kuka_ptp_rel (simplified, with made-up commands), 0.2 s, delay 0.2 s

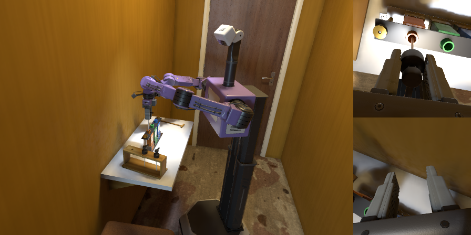R joints 146 108 39 137 42 66 11, 492 -328 279, 77 16 -61, 20 -98 -1, 40. L joints 106 -9 77 62 80 101 17, 487 -130 243, 0 1 -100, -35 -94 -1, 32. Torso joints 810. Base. Camera 581 1222 879, -18 -89 -43, -98 17 5

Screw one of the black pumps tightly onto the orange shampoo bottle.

R: PTP_REL {A1 -0.06, A2 0.18, A3 0.11, A4 0.04, A5 0.02, A6 0.05, A7 -0.17}
L: PTP_REL {A1 -2.69, A2 -0.29, A3 -1.07, A4 -0.02, A5 -0.99, A6 -2.47, A7 1.49}
L: GRIP(1.4)
